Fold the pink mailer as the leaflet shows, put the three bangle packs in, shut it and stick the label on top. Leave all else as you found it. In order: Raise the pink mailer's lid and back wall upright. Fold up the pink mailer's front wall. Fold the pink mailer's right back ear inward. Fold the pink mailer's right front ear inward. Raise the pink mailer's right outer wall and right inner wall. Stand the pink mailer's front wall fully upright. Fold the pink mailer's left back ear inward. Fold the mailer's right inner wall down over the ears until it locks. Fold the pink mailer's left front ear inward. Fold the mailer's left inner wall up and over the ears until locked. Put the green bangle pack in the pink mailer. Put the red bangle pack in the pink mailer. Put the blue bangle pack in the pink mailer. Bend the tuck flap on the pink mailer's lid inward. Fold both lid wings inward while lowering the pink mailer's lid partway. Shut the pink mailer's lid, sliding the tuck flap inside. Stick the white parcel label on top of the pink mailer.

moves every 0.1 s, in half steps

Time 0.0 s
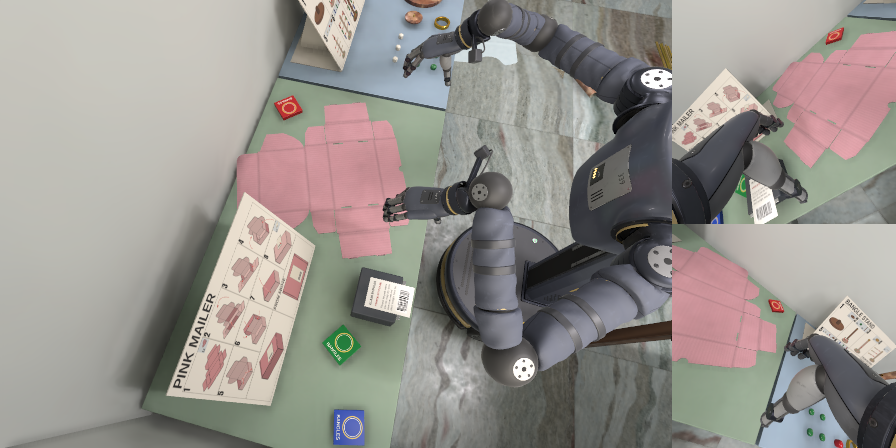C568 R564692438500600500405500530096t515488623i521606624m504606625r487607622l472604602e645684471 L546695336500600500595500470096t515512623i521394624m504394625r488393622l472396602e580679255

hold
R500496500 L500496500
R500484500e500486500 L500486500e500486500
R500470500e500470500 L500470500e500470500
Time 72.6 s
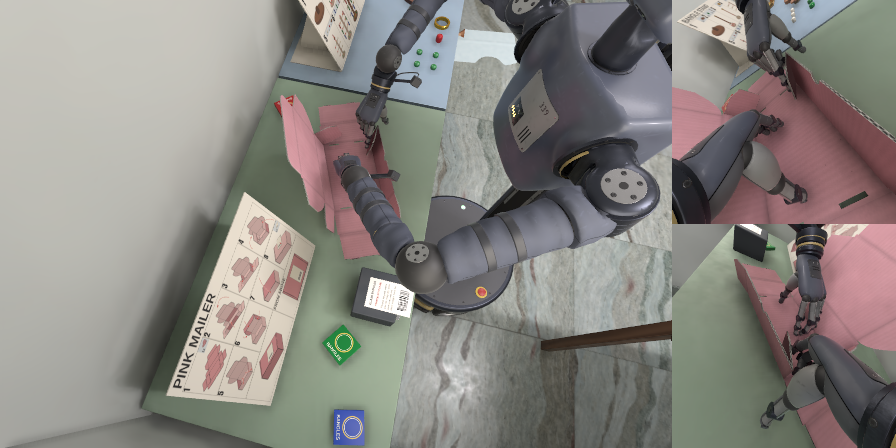C568 R533738425515598489440500420069t515487623i515598626m506544574r490540566l479539560e585658505 L513742385498600502511503401096t515512622i521394624m504393625r488393622l472396602e538660293

Lm500506502
Lm500506503
hold
R495502501
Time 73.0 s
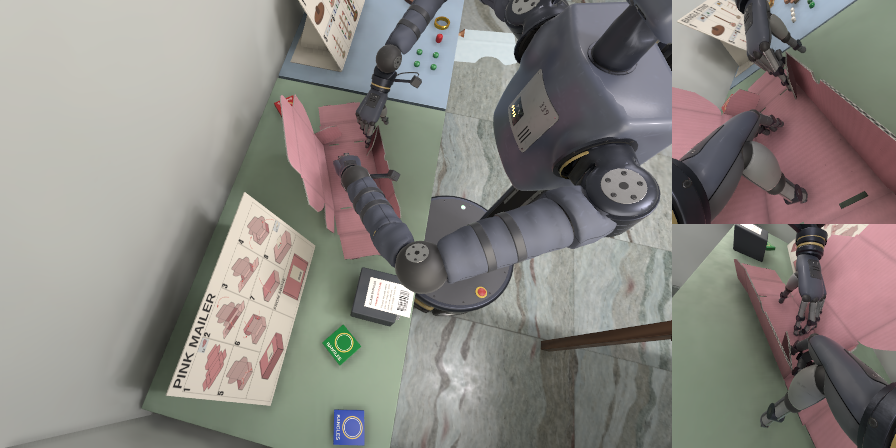C568 R533738425515598489440500420068t515488623i515597626m506544574r490540566l479539560e585658505 L513742385498600503511503401096t515512622i521394624m504393625r488393622l472396602e538660293

R476500520
R452496544
R456496565504500505500
R474500573507498511500t500507501
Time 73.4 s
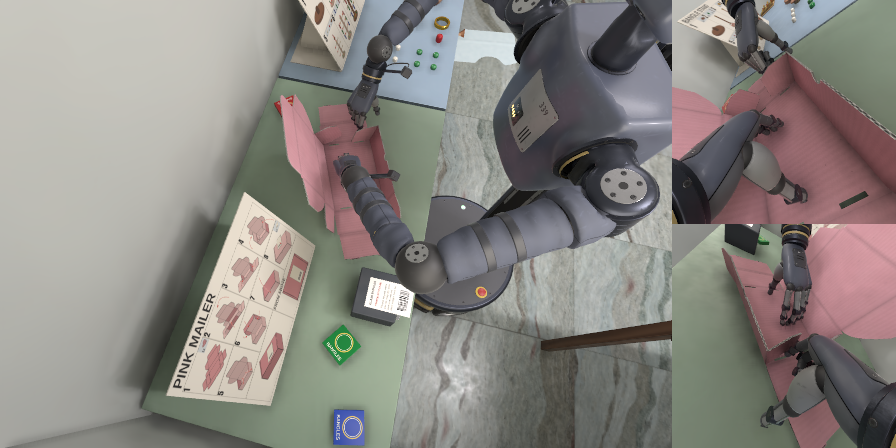C568 R525737435513599491441500419067t515488623i516596626m506544574r490540566l479539560e585656506 L513742385498600503511503401096t515512622i521394624m504393625r488393622l472396602e538660293

R486502562505492510500t500516502i499492498
R487502544500482507500t500517498i499491494
R486502534497476505500t500514492i500492491 Lm500506503
R484502530494474506500t501513484i501491483
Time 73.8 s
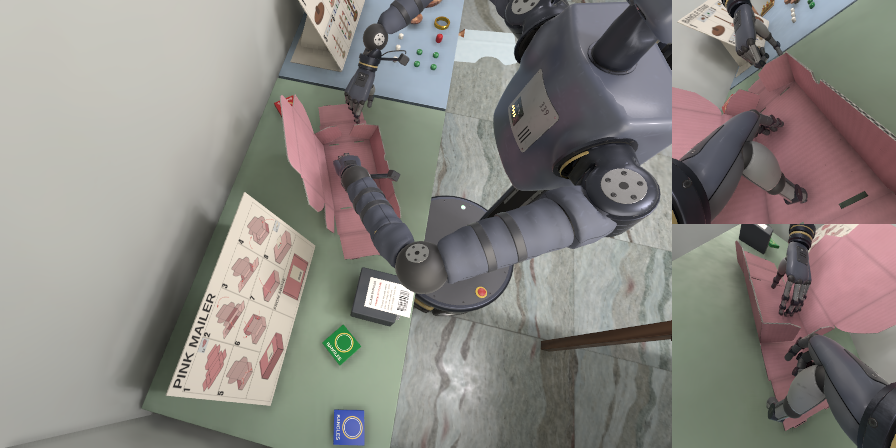C568 R523737445508599492452497412041t515508619i515584618m506544574r490540566l479539560e588654507 L513742385498600503511503401096t515512622i521394624m504393625r488393622l472396602e538660293

R483504527494474506500t501513493i500493499m500500499
R481504528495474504500t499499499i499500498m499500500
R477506526495474504500t499501495i500499495m499500500
R473506521495474504500t500507496i502491495m500500499r500500499l500500499
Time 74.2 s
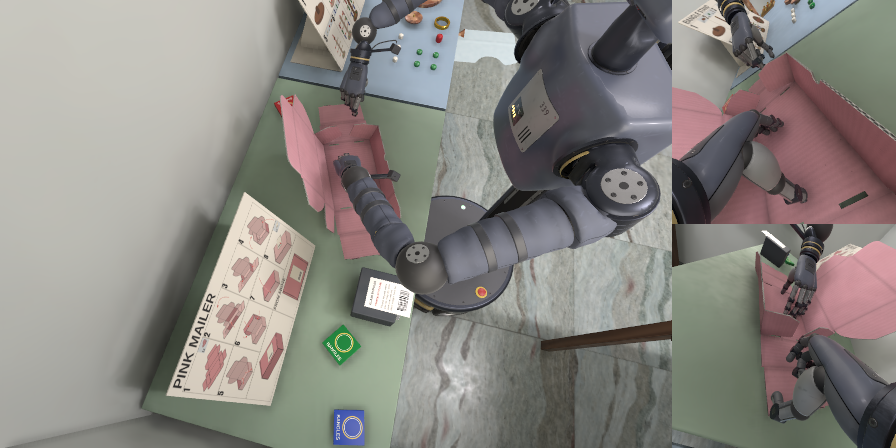C568 R520737450506599489468492405033t515514613i515580613m506544574r490540566l479539560e586657506 L513742385498600503511503401096t515512622i521394624m504394625r488393622l472396602e538660293

R472506518497476505500t499498499i500501498m501500500r500500501l501500500
R470506515497476505500t500500501i500499499r499500500
R468510511495474504500t501508498i501492496m500500498r500501498l500500498
R466510510495474504500t501500498i500501500m500500501r500501500l499500500e460520478
